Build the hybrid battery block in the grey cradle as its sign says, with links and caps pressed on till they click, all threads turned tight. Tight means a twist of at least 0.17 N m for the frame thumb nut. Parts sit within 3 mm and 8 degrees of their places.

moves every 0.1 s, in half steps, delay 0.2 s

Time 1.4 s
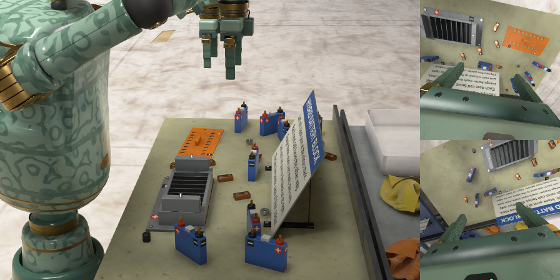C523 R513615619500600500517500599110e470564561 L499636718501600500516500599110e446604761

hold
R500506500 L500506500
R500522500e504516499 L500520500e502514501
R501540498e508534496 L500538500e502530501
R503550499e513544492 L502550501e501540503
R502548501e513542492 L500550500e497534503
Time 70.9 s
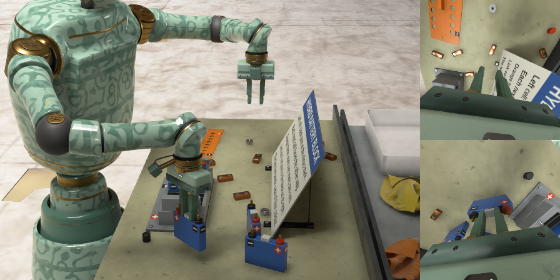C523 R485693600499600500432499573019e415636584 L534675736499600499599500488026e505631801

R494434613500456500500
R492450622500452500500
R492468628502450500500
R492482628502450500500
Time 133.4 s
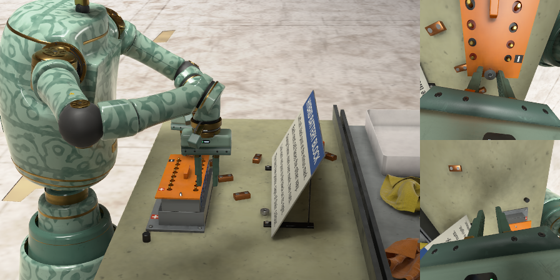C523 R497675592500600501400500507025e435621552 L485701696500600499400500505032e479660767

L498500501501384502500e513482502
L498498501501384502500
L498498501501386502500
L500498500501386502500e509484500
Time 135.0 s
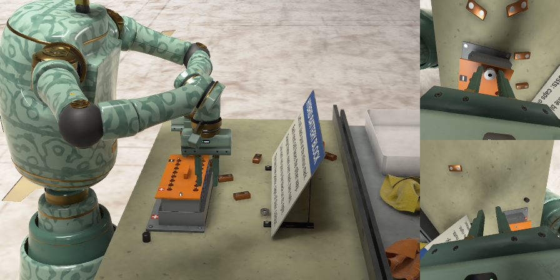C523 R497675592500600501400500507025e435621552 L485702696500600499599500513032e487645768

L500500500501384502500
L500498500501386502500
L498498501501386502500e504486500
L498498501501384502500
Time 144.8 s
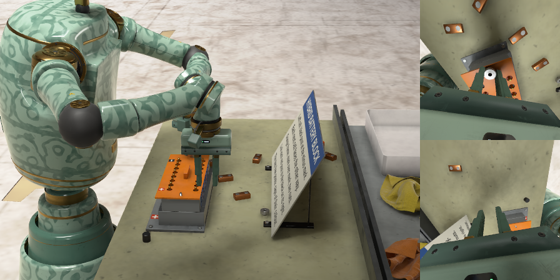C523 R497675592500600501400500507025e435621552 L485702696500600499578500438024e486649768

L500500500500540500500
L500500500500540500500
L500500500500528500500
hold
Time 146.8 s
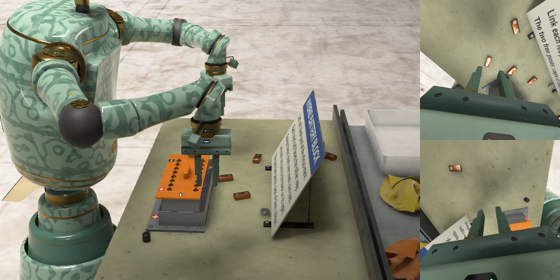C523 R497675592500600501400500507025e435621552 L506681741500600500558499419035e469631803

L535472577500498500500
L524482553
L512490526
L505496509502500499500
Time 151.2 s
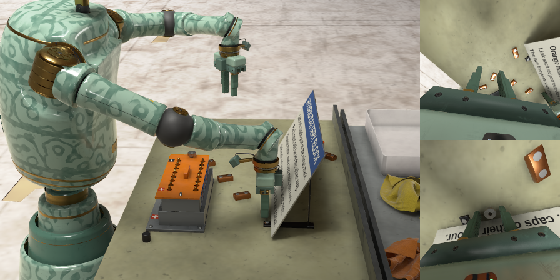C523 R535725646500600500509500600041e477646610 L514674759501600500559500419035e462627809

R498498501500500500460
R500498500500500500460
R500498500500500500470
hold
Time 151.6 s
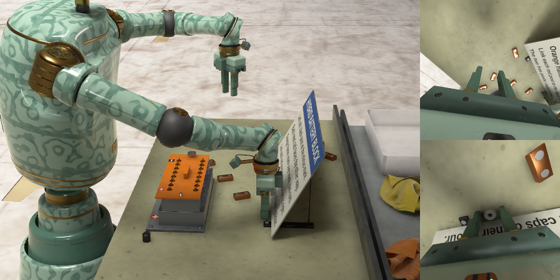C523 R535725646500600500509500600024e477646610 L514674759501600500559500419035e462627809

hold
hold
R497472499500498500500
R492444498500494500500
R477418492500476500500
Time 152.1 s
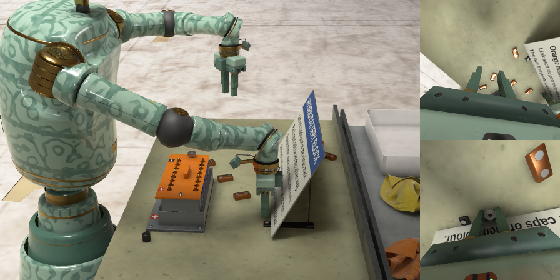C523 R535723647500600500508500600024e477645609 L514675759500600500559500419035e462627809

R459410488500458500500e496448431
R447418486500444500500
R441438484499438503500
R439452485499436503500
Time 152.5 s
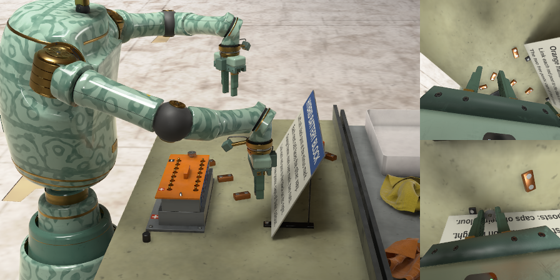C523 R528706645501600500482500598024e476636595 L514674759500600500559499419035e462627809

R439462484499436503500
R439470484500436500500
R440476483500436500500
R441482484499436503500
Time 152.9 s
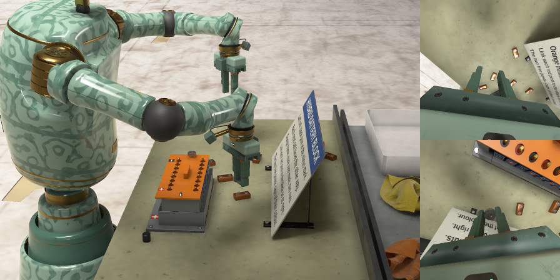C523 R515698642501600500441500580024e471632585 L514674759500600500559499419035e462627809

R439488485499436503500
R439492485500436500500
R439494484500436500500
R440498483499436503500
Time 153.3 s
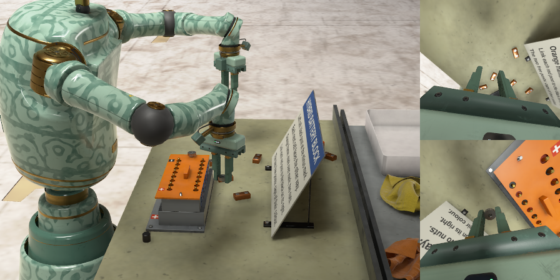C523 R503695638501600500411501546024e466632577 L514674759500600500559499419035e462627809

R441502484499436503500
R441504484500438500500
R441504484500438500500
R444506485500442500500
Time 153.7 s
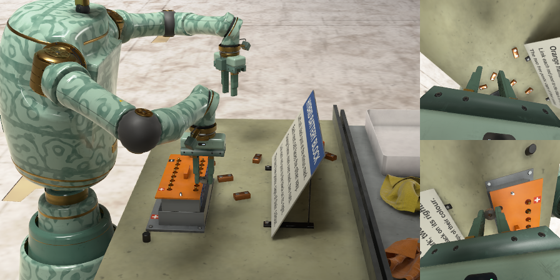C523 R491695635500600500400500501024e459633570 L514674759500600500559499419035e462627809

R450506488498446501500
R461506492498458501500
R473504492500472500500
R485502497501486502500
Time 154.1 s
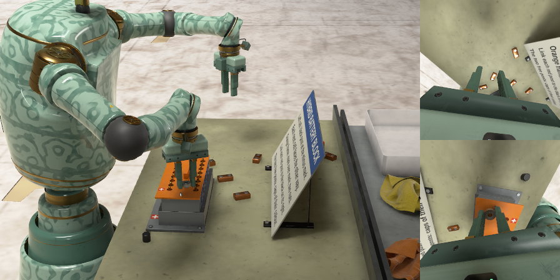C523 R481697632500600499407500463024e454635566 L514674759500600500559499419035e462627809

R495500498
hold
hold
R500506500
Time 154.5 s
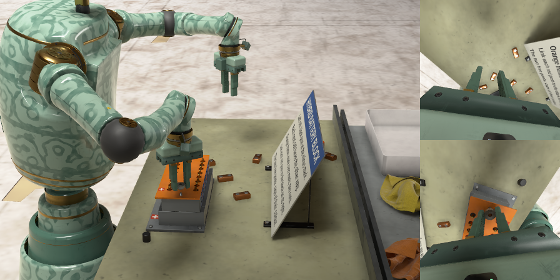C523 R479697632500600500410500457024e453635565 L514674759500600500559500419035e462627809

R500514500
R500514500
R500510500
R500508500
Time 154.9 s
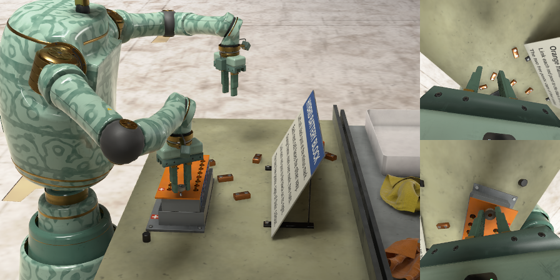C523 R479699632500600500409499458024e453637565 L514674759500600500559500419035e462627809

R500506500
R500504500
hold
hold
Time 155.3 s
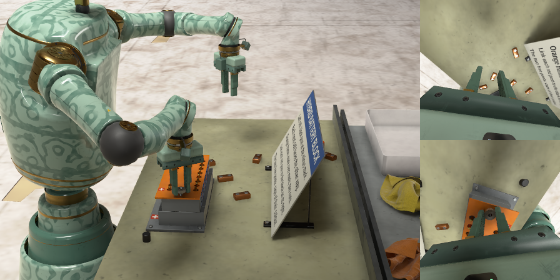C523 R479701632499600500409499458024e452638566 L514674759501600500559499419035e462627809

hold
R502500499499522498500
R502500499499564498500
R502502499499596498500
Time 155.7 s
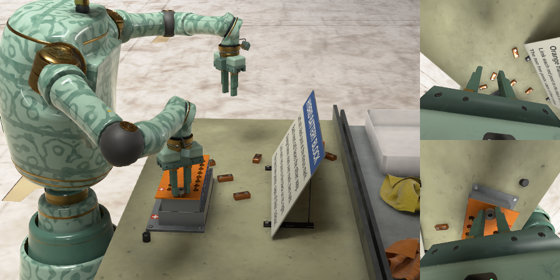C523 R479701632500600500407499463024e453638566 L514674759501600500559499419035e462627809

R502502499499606498500
R502502499499608498500
R502502499499608498500
R502502499499610498500
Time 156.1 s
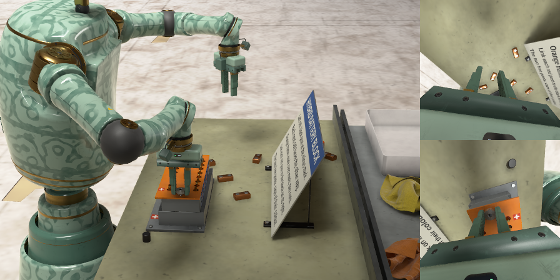C523 R479701632500600500405500533024e453636565 L514674759501600500559499419035e462627809

R502502499499610498500
R502502499499608498500
R502504499497608499500
R502502499497610499500
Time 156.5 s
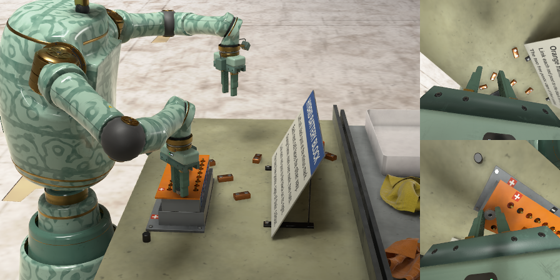C523 R479701632500600500455500589024e454634565 L514674759501600500559499419035e462627809

R502502499499610498500
R502502499499608498500
R502502499499608498500
R502502499499610498500
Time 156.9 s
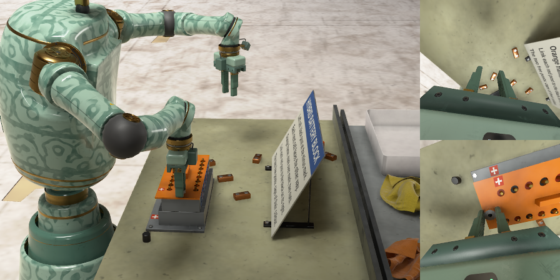C523 R479701632500600500531500595024e454633566 L514674759501600500559499419035e462627809

R502504499498610501500
R502504499498586501500
R501504497499544498500
hold
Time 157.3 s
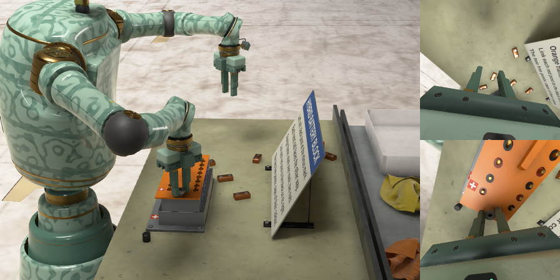C523 R479701632500600500586500551024e455631566 L514674759501600500559499419035e462627809

hold
hold
R499496498
R501492497
R501490497
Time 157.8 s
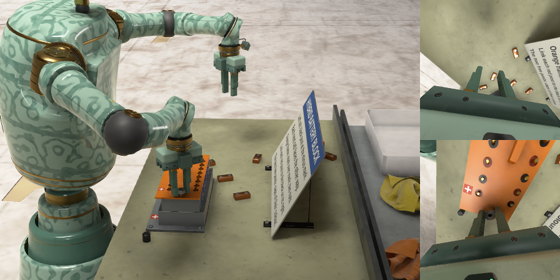C523 R479701632500600500589500546024e455631566 L514675759500600500559500419035e462627809

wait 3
R501494497
R501496497498500501510
R501498497498500501508
hold
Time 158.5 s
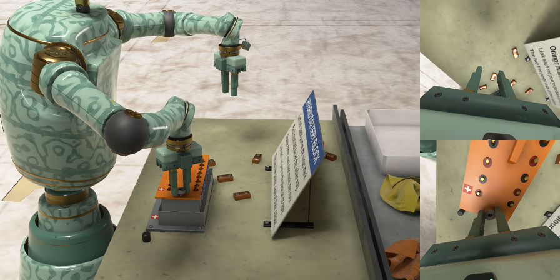C523 R479701632500600500589500546024e455631566 L514674759501600500559499419035e462627809

hold
hold
hold
R498500501500492500500
R498500501502454499500
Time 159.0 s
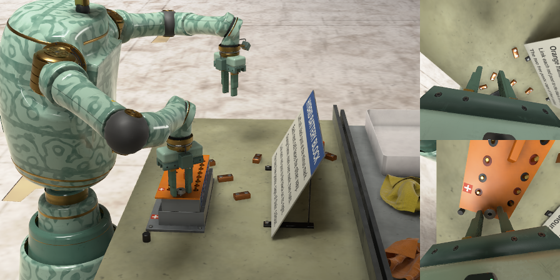C523 R479701632500600499589501546032e455631566 L514674759500600500559500419035e462627809

R500500500502412499500
R500500500500390500500
R500500500500386500500
R498498501500386500500
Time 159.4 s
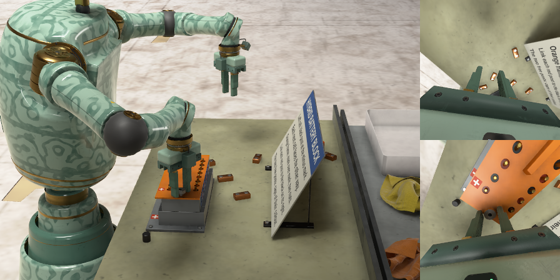C523 R479701632500600500554500584032e455632566 L514674759501600500559500419035e462627809

R498498501500386500500
R500500500500384500500
R500500500500384500500
R500500500500384500500
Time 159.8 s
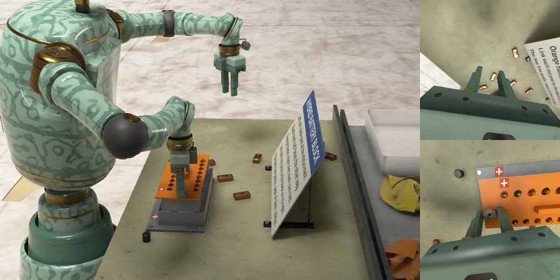C523 R479701632500600500474500597032e454634566 L514674759501600500559499419035e462627809

R497498499500386500500
R499498498500386500500
R500498500500384500500
R500500500500384500500
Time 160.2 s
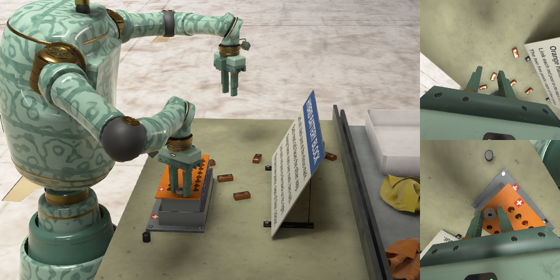C523 R479701632500600500411500546032e453635565 L514674759501600500559500419035e462627809

R500500500500386500500
R500500500500386500500
R500500500500386500500
R498500501500384500500
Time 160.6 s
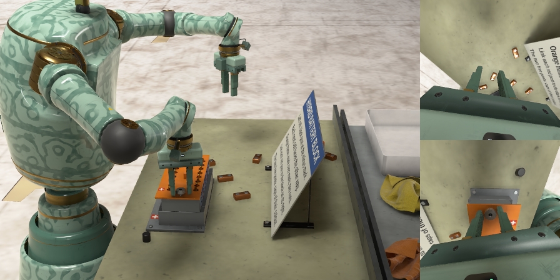C523 R479701632500600500406500465032e453637566 L514674759501600500559500419035e462627809

R498498501500384500500
R498498501500386500500
R500498500500386500500
R500500500500384500500
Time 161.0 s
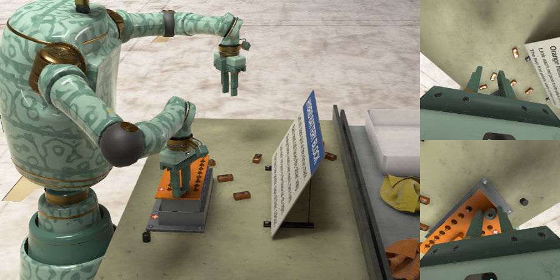C523 R479701632500600499463499407032e453638566 L514674759501600500559500419035e462627809

R499500498500384500500
R499500498500386500500
R498498501501386502500
R498500501501386502500
